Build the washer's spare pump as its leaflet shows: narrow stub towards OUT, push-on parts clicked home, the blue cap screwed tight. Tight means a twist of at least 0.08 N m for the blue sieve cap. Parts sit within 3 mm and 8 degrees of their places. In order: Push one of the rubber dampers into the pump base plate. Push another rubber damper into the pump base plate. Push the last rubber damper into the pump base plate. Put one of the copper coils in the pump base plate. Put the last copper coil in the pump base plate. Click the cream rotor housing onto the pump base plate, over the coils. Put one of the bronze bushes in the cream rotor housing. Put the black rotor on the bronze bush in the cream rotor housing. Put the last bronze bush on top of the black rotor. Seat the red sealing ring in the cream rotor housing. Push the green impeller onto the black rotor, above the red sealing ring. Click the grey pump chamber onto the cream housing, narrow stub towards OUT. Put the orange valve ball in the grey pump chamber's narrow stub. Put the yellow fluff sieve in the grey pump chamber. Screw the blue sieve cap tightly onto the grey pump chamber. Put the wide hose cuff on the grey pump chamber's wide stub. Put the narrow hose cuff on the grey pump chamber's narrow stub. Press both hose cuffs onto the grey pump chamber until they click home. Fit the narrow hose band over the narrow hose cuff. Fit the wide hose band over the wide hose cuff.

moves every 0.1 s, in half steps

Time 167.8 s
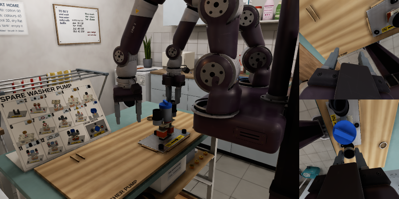C517 R529579488500600499423501564037e564462477 L483577429500600499598500520063e517462408

R503500499
hold
hold
R503514499
R503528499
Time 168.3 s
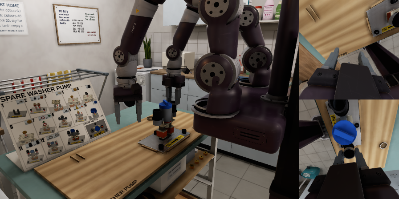C517 R529581488501600499423501564037e563463477 L483577429500600499598500520063e517462408

R501532498
R501530498
R503520499
R503508499
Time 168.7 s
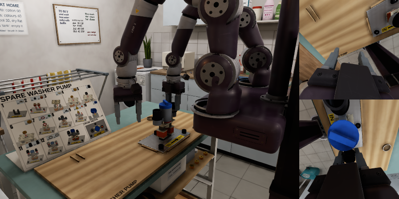C517 R529587488501600499423501564037e559467479 L483577429500600499598500520063e517462408

hold
hold
hold
R502500501500500500525
